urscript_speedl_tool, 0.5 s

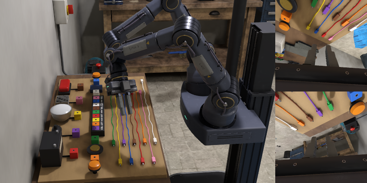R -94 766 1682, 9 79 61, -94 -14 33, 21. L -41 746 1189, 20 79 -58, 86 14 49, 21. Camera 913, 0 48 88, 100 0 0

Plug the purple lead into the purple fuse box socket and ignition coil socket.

speedl(in_tool([0.035, 0.008, 0.110, -0.27, -0.29, -0.61]), a=5) # right
rq_move(206) # right
speedl(in_tool([0.098, 0.005, 0.101, 0.26, -0.28, 0.61]), a=5) # left
rq_move(206) # left
